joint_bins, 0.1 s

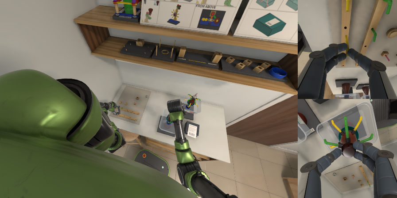R joints -38 9 107 -28 -86 -139, 484 27 295, 0 0 -100, -99 15 0, 23, tips 0 -20 144, 12 20 146, -12 19 146. L joints 65 2 80 49 -70 119, 344 522 98, 15 -27 -95, 98 19 10, 0, tips 0 9 145, 12 -8 147, -12 -9 147. Torso joints 786. Base. Camera 95 36 1019, 48 26 -83, 48 -88 0

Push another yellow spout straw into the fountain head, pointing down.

127 130 125 122 122 139 46 128 128 128 128 128 128 128 128 128 120 121 142 129 123 121 0 128 128 128 128 128 128 128 128 128 128 128 128 128
